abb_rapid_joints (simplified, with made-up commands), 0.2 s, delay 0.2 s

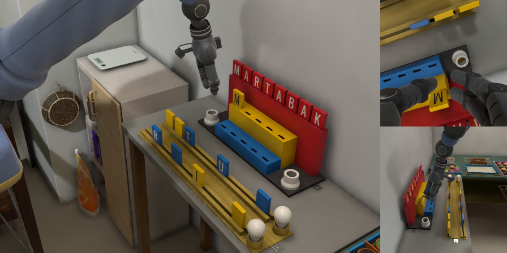R joints -34 138 32 120 -57 13 101, 715 -364 185, 22 -6 -97, 59 80 8, 20, tips 0 -21 177, 15 21 178, -15 21 178. Torso joints 570. Camera -241 -1166 841, 61 57 -54, 68 -73 0
MoveAbsJ [-33.8,137.6,31.9,119.6,-57.0,13.0,101.3], v10, fine, tool0;
g_MoveTo 19.6;
Set_thumb [0.0,-21.4,176.7];
Set_index [15.2,20.8,178.2];
Set_middle [-15.2,20.8,178.3];
Set_torso [569.6];

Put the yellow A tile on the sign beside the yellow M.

MoveAbsJ [-33.4,141.1,29.0,122.1,-52.7,17.7,57.9], v150, fine, tool0;
g_MoveTo 19.1;
Set_thumb [0.0,-21.0,176.5];
Set_index [15.2,21.5,178.1];
Set_middle [-15.2,21.5,178.1];
